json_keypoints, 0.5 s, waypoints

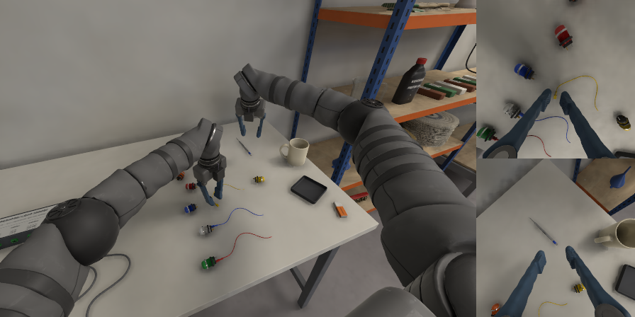R 724 -426 143, 29 -23 -93, -62 -78 0, 44. L 565 -192 35, 2 -2 -100, 38 -93 2, 20. Camera 96 -40 589, 70 -36 -62, -46 -89 0
{"right": {"points": [689.2, -398.7, 254.5, 744.1, -401.3, 143.1, 704.1, -451.5, 143.1]}, "left": {"points": [562.7, -189.9, 154.6, 572.1, -210.5, 35.1, 557.2, -173.9, 34.2]}}

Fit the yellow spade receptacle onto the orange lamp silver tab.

{"right": {"points": [689.1, -398.8, 254.4, 744.0, -401.4, 143.0, 704.0, -451.6, 143.0]}, "left": {"points": [563.3, -191.1, 131.4, 571.7, -211.9, 11.9, 558.2, -174.7, 11.0]}}
